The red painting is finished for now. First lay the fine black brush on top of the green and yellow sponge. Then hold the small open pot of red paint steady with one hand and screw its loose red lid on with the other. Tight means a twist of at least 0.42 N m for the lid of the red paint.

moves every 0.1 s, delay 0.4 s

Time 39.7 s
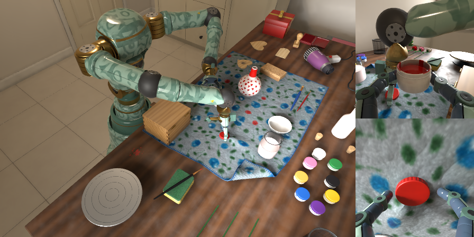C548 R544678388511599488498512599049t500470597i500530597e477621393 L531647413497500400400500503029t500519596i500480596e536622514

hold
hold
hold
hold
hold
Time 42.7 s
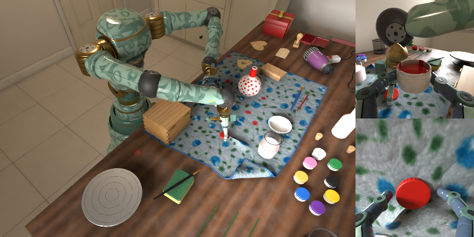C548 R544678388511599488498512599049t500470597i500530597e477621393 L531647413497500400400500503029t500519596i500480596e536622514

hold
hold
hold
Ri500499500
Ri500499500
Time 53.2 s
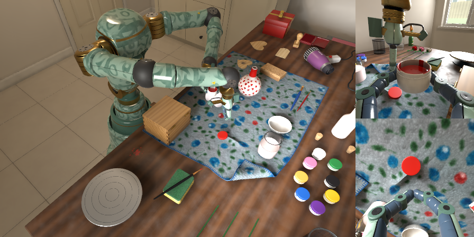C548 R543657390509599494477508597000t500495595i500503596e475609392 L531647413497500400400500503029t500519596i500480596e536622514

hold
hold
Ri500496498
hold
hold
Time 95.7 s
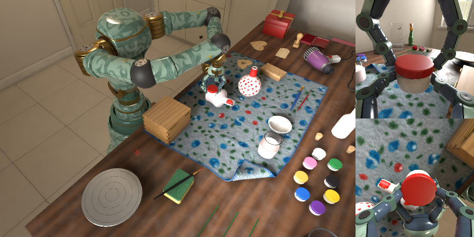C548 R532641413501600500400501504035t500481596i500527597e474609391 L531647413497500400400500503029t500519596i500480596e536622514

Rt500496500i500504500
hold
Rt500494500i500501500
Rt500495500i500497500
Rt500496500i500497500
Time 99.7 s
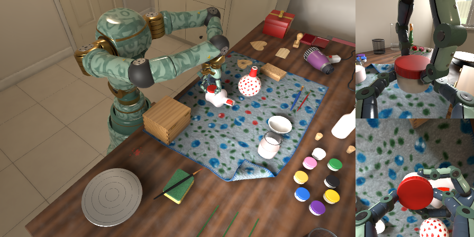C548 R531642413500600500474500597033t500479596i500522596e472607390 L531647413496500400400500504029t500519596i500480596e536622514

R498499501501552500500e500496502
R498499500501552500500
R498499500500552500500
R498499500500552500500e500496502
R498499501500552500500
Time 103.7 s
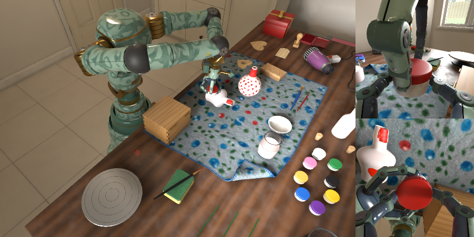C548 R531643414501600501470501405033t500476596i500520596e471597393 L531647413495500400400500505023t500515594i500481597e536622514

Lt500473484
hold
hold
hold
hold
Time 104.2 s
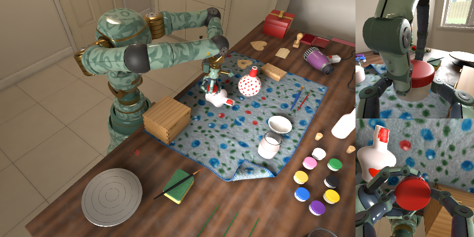C548 R531643414501600501470501405033t500476596i500519596e471597393 L531647413496500400400500504022t500515595i500482597e536622514

hold
hold
hold
L498499500500500500500
hold
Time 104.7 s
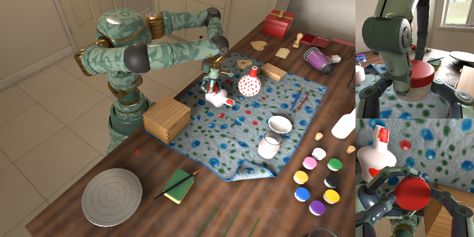C548 R531643414501600501470501405033t500476596i500519596e471597393 L531647413496500400400500504022t500515595i500482597e536622514

hold
hold
R498499497 Lt500480490i500533480
Lt500493498i500513496
Lt500501500i500499500
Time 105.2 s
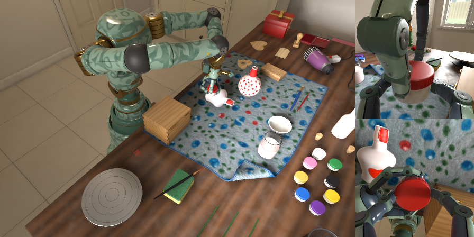C548 R531643414501600501470501405033t500476596i500519596e471597393 L531647412496500400400500504020t500514594i500483597e537622513

Lt500503500i500497500
Lt500504499i500496499
Lt500516501i500486499
R498499499500500500500 Lt500518500i500486498
Lt500512501i500491499
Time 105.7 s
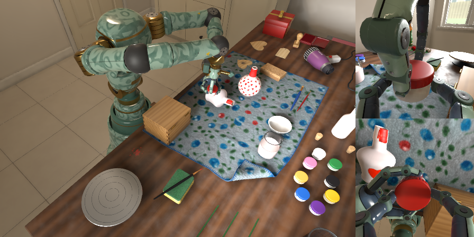C548 R531643413501600500469501405033t500476596i500520596e471597393 L531647412496500400400500504027t500517595i500479598e536622513

Lt500503500i500498499
Lt500498500i500501500
Lt500498500
hold
hold
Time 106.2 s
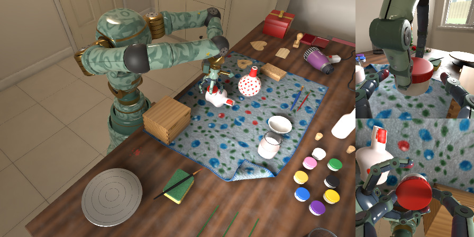C548 R531643413500600500469500405033t500477596i500521596e471597393 L531647413496500400400500504057t500534596i500466596e536622514

hold
hold
hold
hold
hold
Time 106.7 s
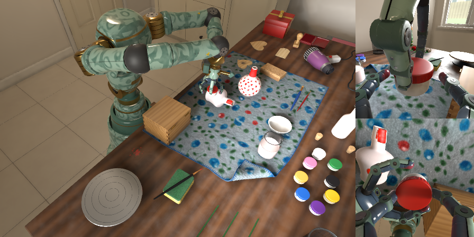C548 R531643413500600500469500405033t500477596i500521596e471597393 L531647413496500400400500504055t500532596i500467596e536622514

hold
hold
hold
hold
hold
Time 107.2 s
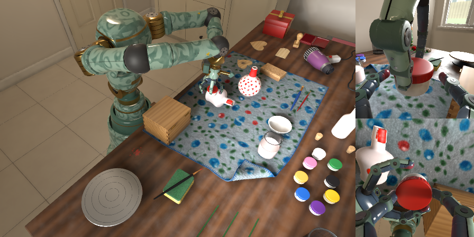C548 R531643413500600500469500405033t500477596i500521596e471597393 L531647413496500400400500504055t500532596i500467596e536622514

hold
hold
hold
hold
hold
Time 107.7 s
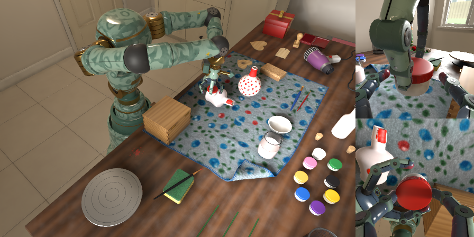C548 R531643413500600500469500405033t500477596i500521596e471597393 L531647413496500400400500504055t500532596i500467596e536622514

hold
hold
hold
hold
hold
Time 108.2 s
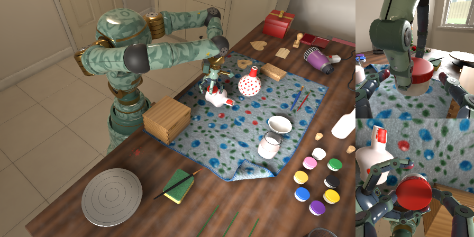C548 R531643413500600500469500405033t500477596i500521596e471597393 L531647413496500400400500504055t500532596i500467596e536622514

hold
hold
hold
Ri500461474
hold
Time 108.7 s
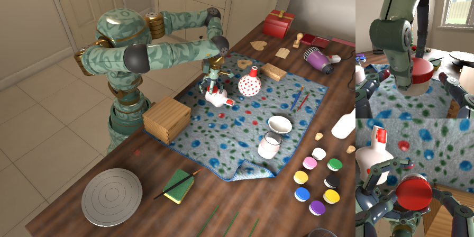C548 R531643413500600500469500405033t500477596i500521596e471597393 L531647413496500400400500504055t500532596i500467596e536622514

hold
hold
hold
hold
hold
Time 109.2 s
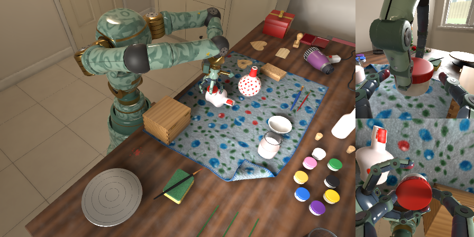C548 R531643413500600500469500405033t500477596i500521596e471597393 L531647413496500400400500504055t500532596i500467596e536622514

hold
hold
hold
hold
hold
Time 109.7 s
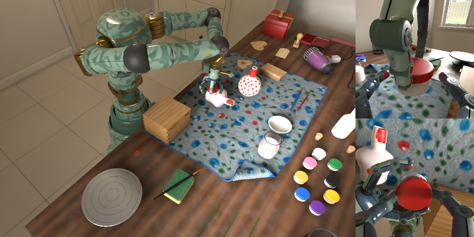C548 R531643413500600500469500405033t500477596i500521596e471597393 L531647413496500400400500504055t500532596i500467596e536622514

hold
hold
hold
hold
hold
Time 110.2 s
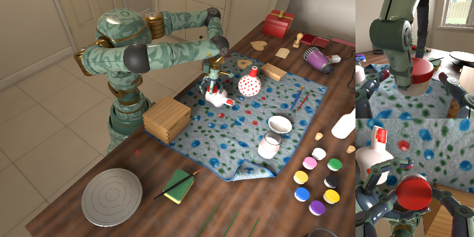C548 R531643413500600500469500405033t500477596i500521596e471597393 L531647413496500400400500504055t500532596i500467596e536622514

hold
hold
hold
R499499500500497500500
R498499499500494500500
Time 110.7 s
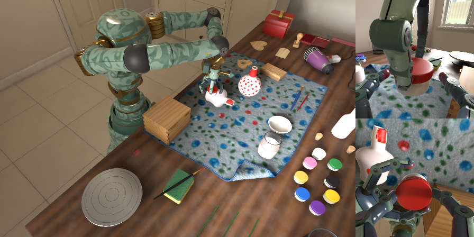C548 R531643413500600500469500405033t500477596i500521596e471597393 L531647413496500400400500504055t500532596i500467596e536622514

R498499499500490500500
R498499499500486500500
R498500499500482500500
R498500498500481500500
R498500498500482500500
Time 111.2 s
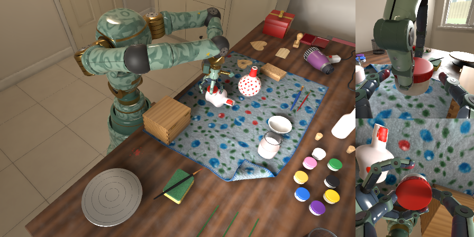C548 R531643413500600500475500403033t500477596i500521596e471597393 L531647413496500400400500504055t500532596i500467596e536622514

R498499499500483500500
R498499499500487500500
R498499499500492500500
hold
hold
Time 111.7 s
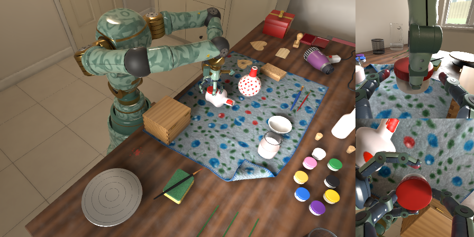C548 R531643412500600500511500401033t500477596i500521596e471599392 L531647413496500400400500504055t500532596i500467596e536622514

hold
hold
hold
hold
hold
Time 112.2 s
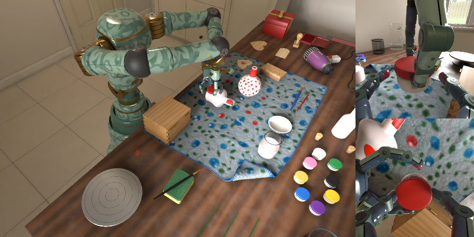C548 R531643412500600500518500402033t500477596i500521596e471599391 L531647413496500400400500504055t500532596i500467596e536622514

hold
hold
hold
hold
hold
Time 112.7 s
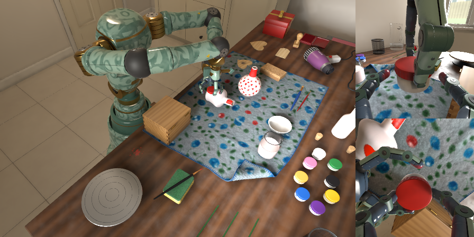C548 R531643412500600500518500402033t500477596i500521596e471599391 L531647413496500400400500504055t500532596i500467596e536622514

hold
hold
hold
hold
hold
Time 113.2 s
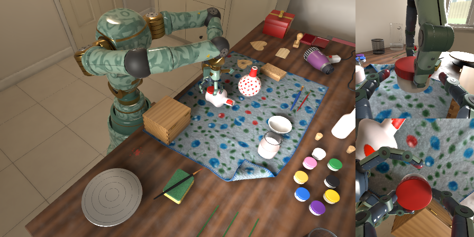C548 R531643412500600500518500402033t500477596i500521596e471599391 L531647413496500400400500504055t500532596i500467596e536622514

hold
hold
hold
hold
Lt500493500i500509500
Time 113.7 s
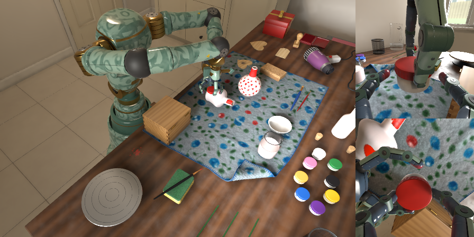C548 R531643412500600500518500402033t500477596i500521596e471599391 L531647413496500400400500504055t500532596i500467596e536622514

Lt500480500i500522500
Lt500478499i500532496
Lt500479498i500525496
Lt500478495i500533488
Lt500478494i500533487
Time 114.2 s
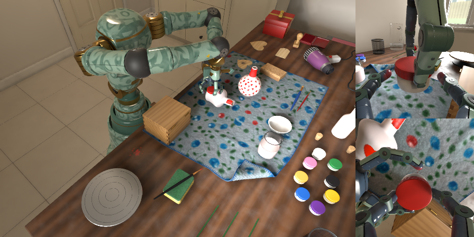C548 R531643412500600500518500402033t500477596i500521596e471599391 L531647413496500400400500504038t500524596i500475597e536622514

Lt500479494
hold
hold
Ri500461473
hold
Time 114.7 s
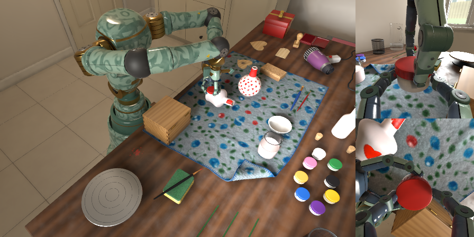C548 R531643412500600500518500402033t500477596i500521596e471599391 L531647413496500400400500504029t500519599i500480599e536622514

hold
hold
hold
hold
Lt500486496i500525491
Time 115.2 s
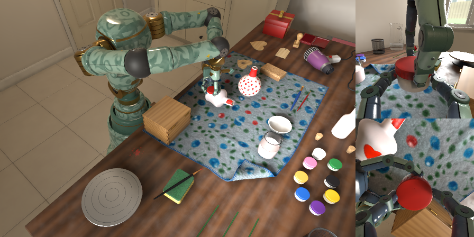C548 R531643412500600500518500402033t500478596i500521596e471599391 L531647413496500400400500504029t500519599i500480599e536622514

Lt500479494i500513498
hold
Lt500480494
Lt500483494i500518496
hold
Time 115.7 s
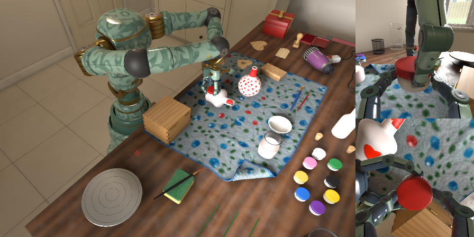C548 R531643412500600500518500402033t500478596i500521596e471599391 L531647413496500400400500504030t500519599i500479599e536622514

Li500517497
hold
hold
Lt500491498i500509499
Lt500501500i500501500
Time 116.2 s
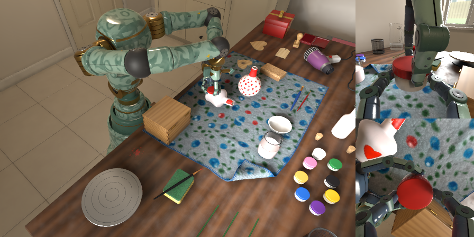C548 R531643412500600500517500402033t500478596i500522596e471599391 L531647413496500400400500504030t500517599i500476600e536622514

Lt500502500i500498500
Lt500504499i500496499
Lt500509498i500492498
Lt500518496i500487497
Lt500513498i500493498
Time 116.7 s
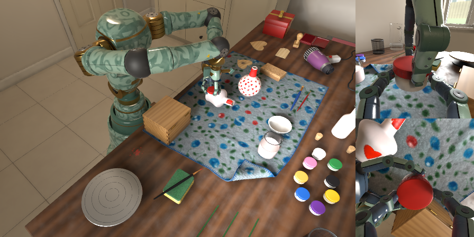C548 R531643412500600500518500402033t500478596i500522596e471599391 L531647413496500400400500504032t500519599i500476600e536622514

Lt500505499i500498498
Lt500499500i500502499
Lt500498500
hold
hold
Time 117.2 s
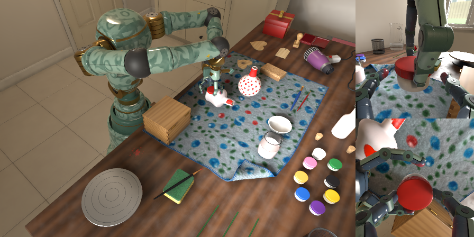C548 R531643412500600500518500402033t500478596i500522596e471599391 L531647413496500400400500504059t500535596i500466597e536622514

hold
hold
hold
hold
hold
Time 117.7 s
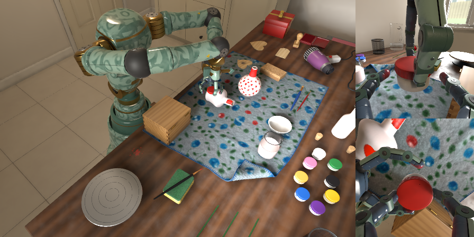C548 R531643412500600500518500402033t500478596i500522596e471599391 L531647413496500400400500504055t500533596i500467597e536622514

hold
hold
hold
hold
hold
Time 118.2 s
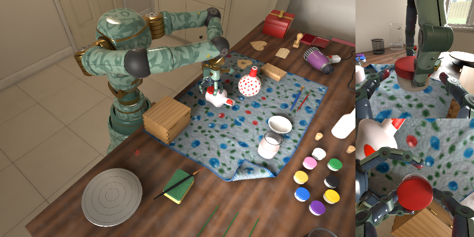C548 R531643412500600500518500402033t500478596i500522596e471599391 L531647413496500400400500504055t500533596i500467597e536622514

hold
hold
hold
hold
hold
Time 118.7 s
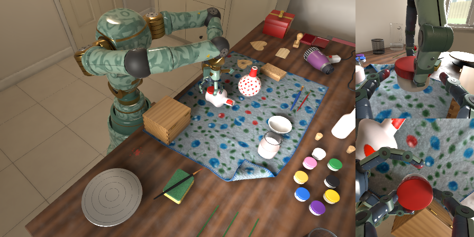C548 R531643412500600500518500402033t500478596i500522596e471599391 L531647413496500400400500504055t500533596i500467597e536622514

hold
hold
hold
hold
hold
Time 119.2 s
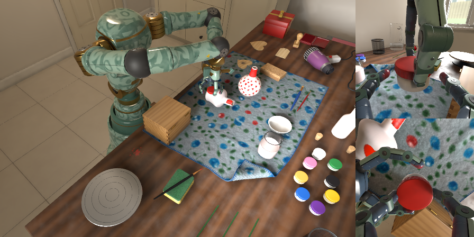C548 R531643412500600500518500402033t500478596i500522596e471599391 L531647413496500400400500504055t500533596i500467597e536622514

Lt500497500i500505500
hold
Lt500497500i500505500
Rt500531485i500460472 Lt500498500i500505500
Lt500498500i500505500
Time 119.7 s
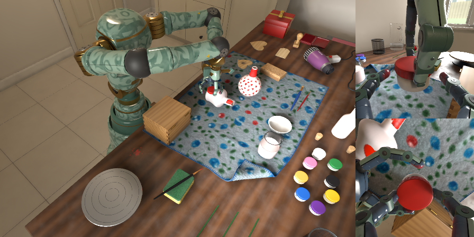C548 R531643412500600500518500402033t500478596i500522596e471599391 L531647413496500400400500504054t500533596i500468597e536622514

Lt500498500i500505500
Lt500503500i500505500
Li500505500
Lt500503500i500505500
Lt500491500i500509498
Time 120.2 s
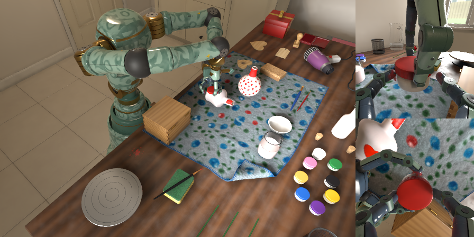C548 R531643412500600500518500402033t500478596i500522596e471599391 L531647413496500400400500504042t500529596i500476597e536622514

Lt500479497i500524491
Lt500470490i500536479
Lt500471487i500538473
Lt500471486i500540472
Lt500471486i500540471
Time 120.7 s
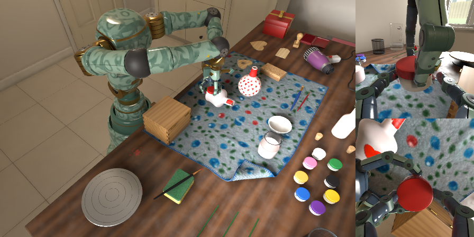C548 R531643412500600500518500402033t500478596i500522596e471599391 L531647413496500400400500504032t500523596i500481596e536622514

hold
hold
hold
hold
hold
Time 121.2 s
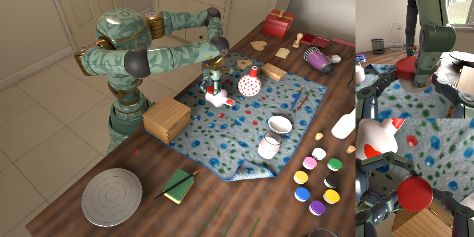C548 R531643412500600500518500402033t500478596i500521596e471599391 L531647413496500400400500504029t500521595i500481596e536622514

hold
hold
hold
hold
hold
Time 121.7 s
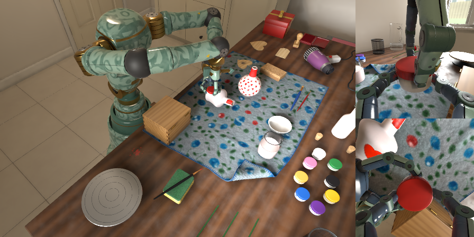C548 R531643412500600500518500402033t500478596i500521596e471599391 L531647413496500400400500504029t500521595i500481596e536622514

R498499500500517500500e501497503
R498499500500532500500
R499499500500525499500
Li500542469
R498500500500502500500
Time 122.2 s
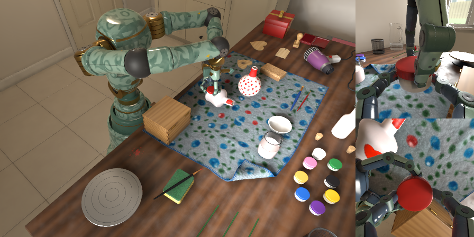C548 R531643412499600500508500400033t500478596i500522596e471599392 L531647413496500400400500504029t500521595i500481596e536622514

hold
hold
R499499501
hold
hold
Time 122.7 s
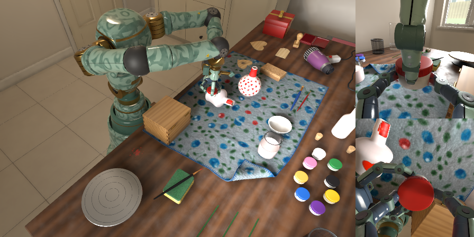C548 R531643411500600500486500401033t500479596i500523596e470598392 L531647413496500400400500504028t500519595i500480597e536622514

hold
hold
hold
hold
hold
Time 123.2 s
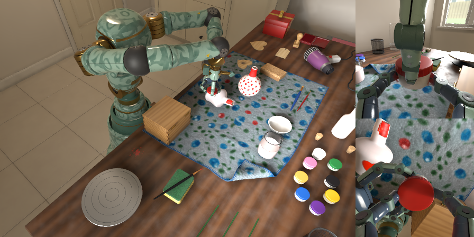C548 R531643411500600500486500401033t500479596i500523596e470598392 L531647413496500400400500504028t500519595i500480597e536622514

hold
Lt500478491i500537477
Lt500493499i500518494
Lt500509502i500494500
Lt500513502i500488500
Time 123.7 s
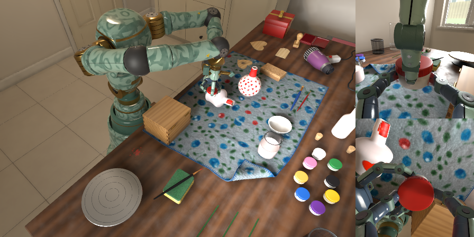C548 R531643411500600500486500401033t500479596i500523596e470598392 L531647413496500400400500504028t500519595i500480597e536622514

Lt500514501i500486499
Lt500507500i500490499
Li500497500
Lt500499500
Li500501500
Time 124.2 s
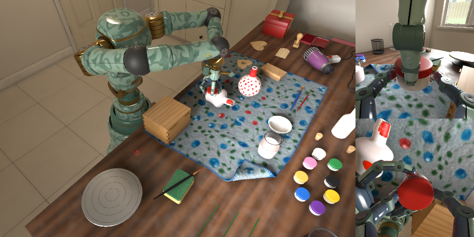C548 R531643412500600500486500401033t500479596i500522596e471598392 L531647413496500400400500504045t500529597i500473597e536622514

hold
hold
hold
hold
hold
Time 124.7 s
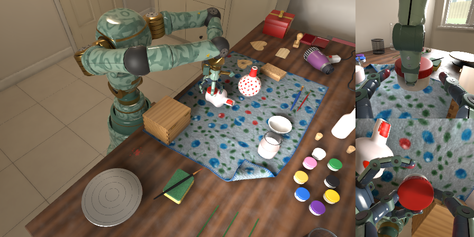C548 R531643412500600500486500401033t500479596i500522596e471598392 L531647413496500400400500504054t500533597i500468597e536622514

hold
hold
hold
hold
hold
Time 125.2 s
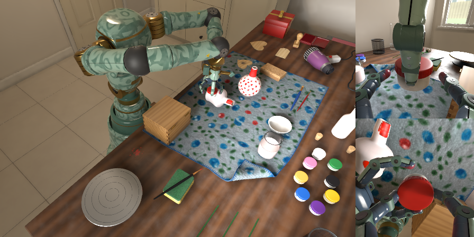C548 R531643412500600500486500401033t500479596i500522596e471598392 L531647413496500400400500504054t500533597i500468597e536622514

hold
R494500499500498500500 L495500500
R489502497500496500500 L490502499501501500500
R481503495500494500500 L481504496502502499500
R475505493500492500500 L475505493502503499500
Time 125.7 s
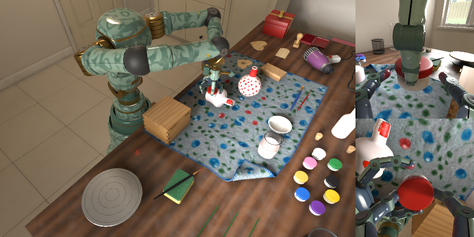C548 R531643412500600500486500401033t500479596i500522596e471598392 L531647413496500400400500504054t500533597i500468597e536622514

R471506491500490499500 L470505490502504500500
R469507491500490499500e477498480 L468507489502504500500
R467507491500489500500 L468507490502504499500
R468507491500489500500 L468507490502504499500
R471507491500490500500 L471507491502504500500
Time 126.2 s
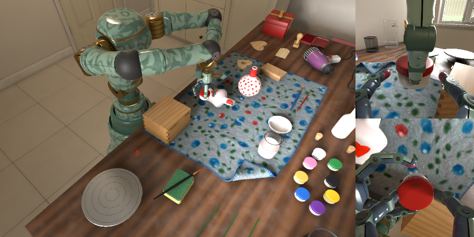C548 R521645409500600500499500400033t500479596i500522596e463597383 L521649410492503400400500508054t500533597i500468597e538622509

R474508493500491500500 L475508492502503500500
R481508495500494500500 L482508495501502500500
R488508497500496500500 L489508497
R494506499 L495507499500501500500
R498504500 L498505500
